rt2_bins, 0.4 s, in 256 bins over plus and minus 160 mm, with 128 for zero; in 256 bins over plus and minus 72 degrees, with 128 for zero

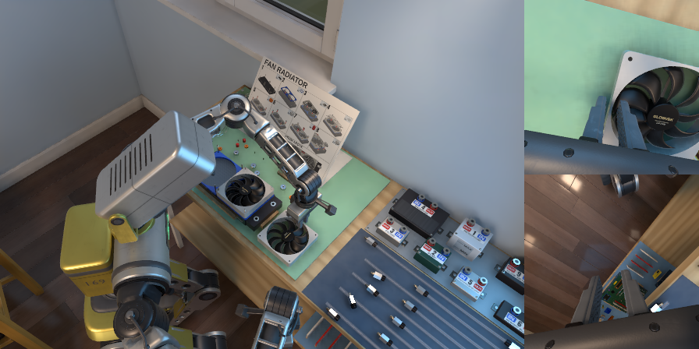R 339 -247 912, 0 0 -100, 10 99 0, 27. L 497 110 821, 0 0 -100, -81 -58 0, 16. Base. Camera 242 -535 1938, 12 60 -79, 98 -18 0

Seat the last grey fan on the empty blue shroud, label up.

0 128 128 128 128 128 128 193 128 128 128 128 128 128 254 128 128 128
